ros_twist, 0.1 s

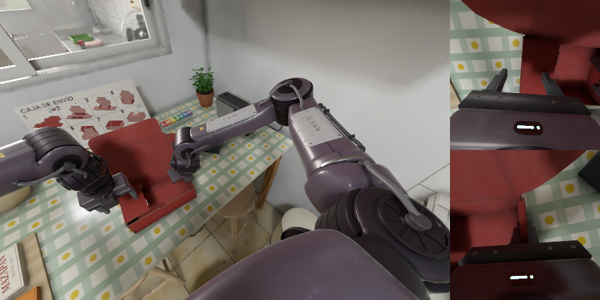R 554 -128 21, 48 1 -88, 2 -100 0, 9. L 512 91 94, 17 -1 -98, 2 -100 1, 75. Base. Camera 120 -46 591, 58 -39 -72, -56 -83 0

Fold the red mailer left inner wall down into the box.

right_twist: {linear: {x: 0.000, y: 0.000, z: 0.000}, angular: {x: 0.00, y: 0.00, z: 0.00}}
right_gripper: {position: 0.001}
left_twist: {linear: {x: -0.001, y: -0.005, z: -0.001}, angular: {x: 0.03, y: -0.02, z: 0.00}}
left_gripper: {position: 0.075}
cmd_vel: {linear: {x: 0.000, y: 0.000}, angular: {z: 0.00}}
